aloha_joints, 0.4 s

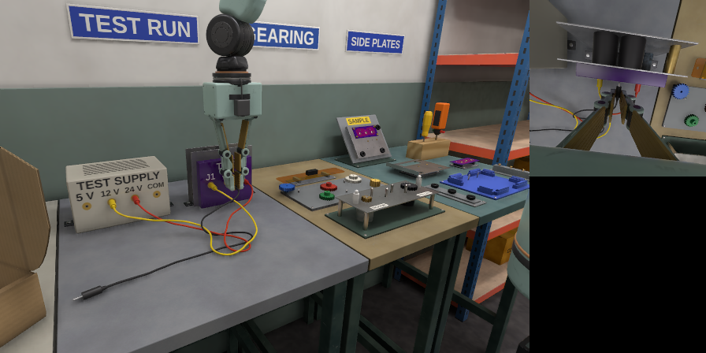R joints 51 50 106 0 24 39, 506 -588 82, 0 1 -100, -100 0 0, 11. Torso joints 225. Base. Camera 841 133 355, -48 -82 -31, -86 50 1
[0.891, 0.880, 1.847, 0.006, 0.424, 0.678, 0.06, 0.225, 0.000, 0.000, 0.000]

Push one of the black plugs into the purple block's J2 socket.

[0.905, 0.889, 1.816, -0.005, 0.437, 0.674, 0.00, 0.225, 0.000, 0.000, 0.000]
